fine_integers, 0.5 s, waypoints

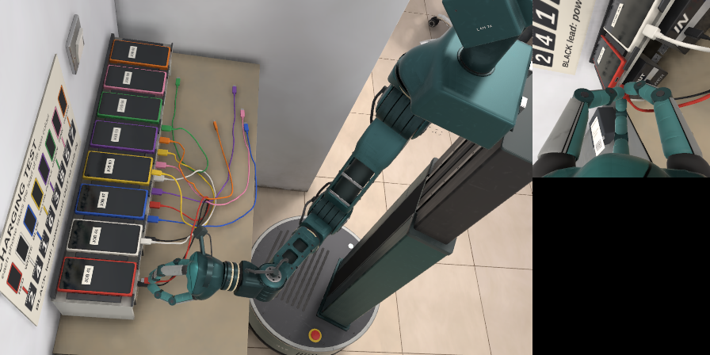R 396 464 141, 82 36 -45, -42 -15 -89, 4, tips 0 -3 147, 12 7 152, -12 7 152. Base. Camera 205 733 1228, 7 -49 -87, -89 -41 17
39608,46420,14106,-17481,11738,-6938,393,0,-349,14707,1181,682,15169,-1183,683,15178,0,0,0

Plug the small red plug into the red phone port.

40259,46616,14214,-17527,11931,-6855,0,0,-339,14634,-220,-161,14330,207,-153,14350,-8,0,0
